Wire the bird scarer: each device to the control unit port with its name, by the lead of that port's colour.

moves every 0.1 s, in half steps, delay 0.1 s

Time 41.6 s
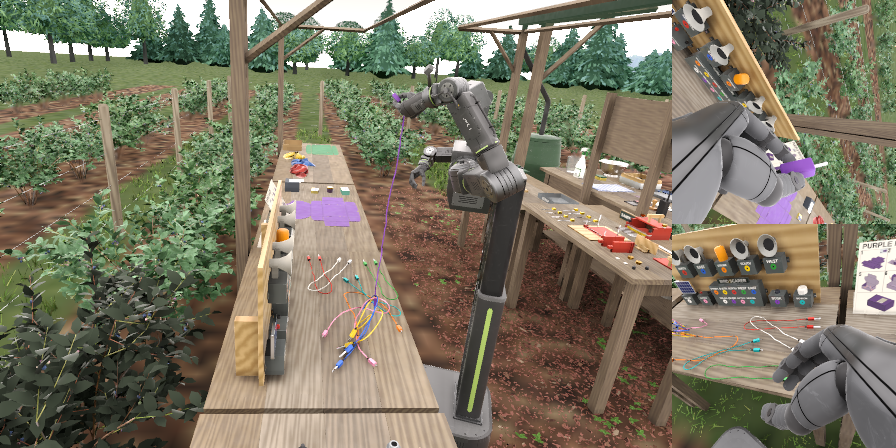C520 R613637774515566426402517496021t512523605i518556605m503557605r490557602l477558592e697597779 L547521605466489594564425514002t513472604i514452606m505462552r492463547l482465543e616567545

L435400494
L435398496
L441404502
L448416504
L460432503
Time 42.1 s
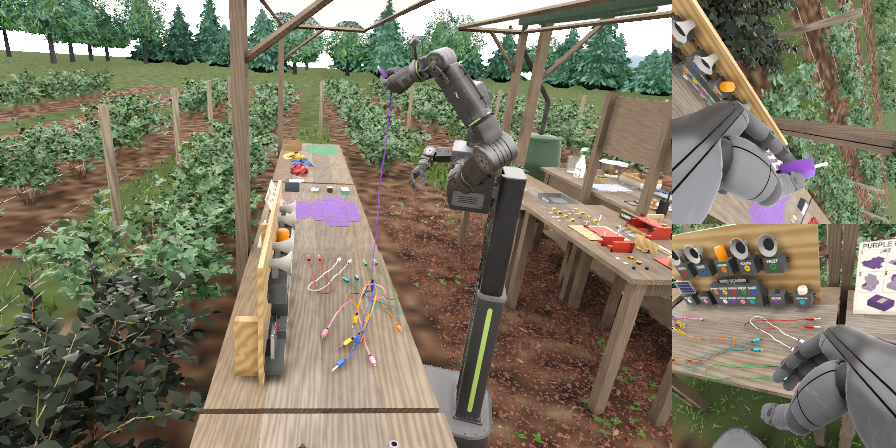C520 R613637774515566426402517496021t512523605i518556605m503557605r490557602l477558592e697597779 L535503604466489594564424514002t513472604i514452606m505462552r492463547l482465543e611546555

L468450501
L482468499
hold
hold
hold
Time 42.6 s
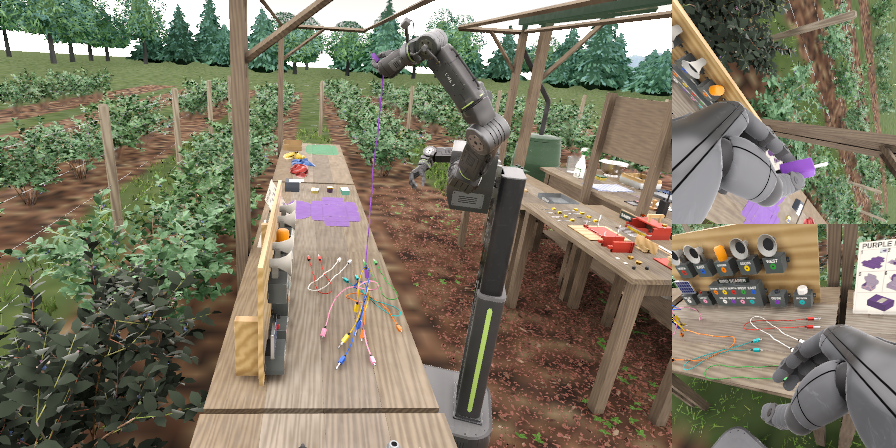C520 R613637775515566426402517496021t512523605i518556605m503557605r490557602l477558592e697597779 L530495604466489594564425514002t513472604i514452606m505462552r492463547l482465543e608540559

hold
Lt504480493
hold
hold
hold
